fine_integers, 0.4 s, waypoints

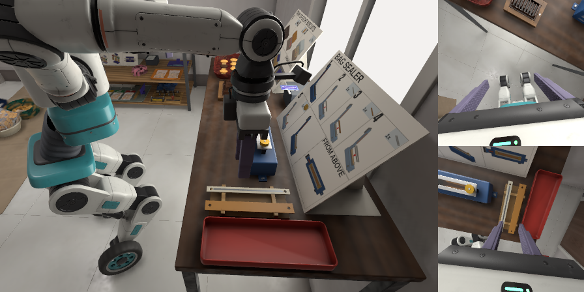R 318 -605 152, -1 0 -100, -49 -87 0, 44. L 373 7 210, 0 0 -100, 0 -100 0, 128. Base. Camera 93 -872 504, 39 64 -66, 86 -52 1
31766,-60500,15156,30387,-7890,-95,4362,37313,721,21023,31409,6,2,12800,0,0,0

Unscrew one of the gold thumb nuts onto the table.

31720,-60486,15208,30381,-7892,-49,4362,37276,745,21046,31411,4,0,12800,3752,330,1678
